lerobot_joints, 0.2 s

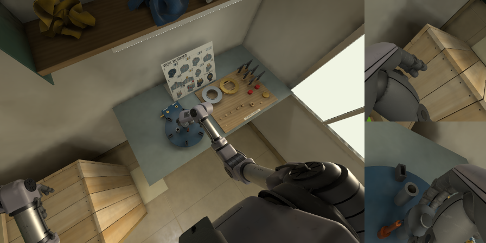R joints 6 4 88 36 -75 -64, 462 -205 104, 3 -1 -100, 50 87 0, 44, tips 15 14 124, 23 73 125, 5 74 125, -12 42 56, -28 39 51. L joints 12 37 99 23 -105 0, 410 524 292, -54 21 -81, -84 -13 52, 96, tips 15 12 123, 26 -105 124, 5 -106 125, -16 -106 122, -40 -102 103. Torso joints 786. Base. Camera 208 -29 943, 31 -19 -93, -53 -85 0
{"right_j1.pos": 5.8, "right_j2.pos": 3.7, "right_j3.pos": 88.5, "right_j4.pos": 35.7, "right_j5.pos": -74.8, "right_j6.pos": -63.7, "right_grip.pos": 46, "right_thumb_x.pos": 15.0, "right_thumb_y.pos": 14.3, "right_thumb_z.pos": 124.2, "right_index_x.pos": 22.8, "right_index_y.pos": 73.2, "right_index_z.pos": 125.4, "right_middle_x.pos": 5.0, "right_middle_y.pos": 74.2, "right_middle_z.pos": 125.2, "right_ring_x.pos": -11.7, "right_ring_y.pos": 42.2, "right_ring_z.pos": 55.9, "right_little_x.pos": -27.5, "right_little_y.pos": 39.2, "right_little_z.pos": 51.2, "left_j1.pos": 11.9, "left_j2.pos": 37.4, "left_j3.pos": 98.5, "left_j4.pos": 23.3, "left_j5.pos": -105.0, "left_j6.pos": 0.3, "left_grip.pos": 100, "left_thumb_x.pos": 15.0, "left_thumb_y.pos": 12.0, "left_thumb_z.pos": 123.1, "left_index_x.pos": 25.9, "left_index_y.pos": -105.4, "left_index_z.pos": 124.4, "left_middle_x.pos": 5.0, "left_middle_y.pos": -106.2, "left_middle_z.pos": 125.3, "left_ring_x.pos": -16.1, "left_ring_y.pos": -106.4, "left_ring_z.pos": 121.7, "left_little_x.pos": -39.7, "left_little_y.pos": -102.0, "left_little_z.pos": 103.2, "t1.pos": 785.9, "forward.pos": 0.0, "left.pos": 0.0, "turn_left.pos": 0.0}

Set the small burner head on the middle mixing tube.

{"right_j1.pos": 5.7, "right_j2.pos": 3.9, "right_j3.pos": 88.5, "right_j4.pos": 35.9, "right_j5.pos": -74.8, "right_j6.pos": -63.8, "right_grip.pos": 31, "right_thumb_x.pos": 15.5, "right_thumb_y.pos": 24.3, "right_thumb_z.pos": 123.2, "right_index_x.pos": 22.8, "right_index_y.pos": 68.2, "right_index_z.pos": 124.9, "right_middle_x.pos": 5.0, "right_middle_y.pos": 69.2, "right_middle_z.pos": 124.2, "right_ring_x.pos": -11.7, "right_ring_y.pos": 43.2, "right_ring_z.pos": 55.9, "right_little_x.pos": -27.5, "right_little_y.pos": 40.2, "right_little_z.pos": 51.2, "left_j1.pos": 11.9, "left_j2.pos": 37.4, "left_j3.pos": 98.6, "left_j4.pos": 23.3, "left_j5.pos": -105.0, "left_j6.pos": 0.3, "left_grip.pos": 100, "left_thumb_x.pos": 15.0, "left_thumb_y.pos": 12.0, "left_thumb_z.pos": 123.1, "left_index_x.pos": 25.9, "left_index_y.pos": -105.4, "left_index_z.pos": 124.4, "left_middle_x.pos": 5.0, "left_middle_y.pos": -106.2, "left_middle_z.pos": 125.3, "left_ring_x.pos": -16.1, "left_ring_y.pos": -106.4, "left_ring_z.pos": 121.7, "left_little_x.pos": -39.7, "left_little_y.pos": -102.0, "left_little_z.pos": 103.2, "t1.pos": 786.0, "forward.pos": 0.0, "left.pos": -0.1, "turn_left.pos": 0.0}
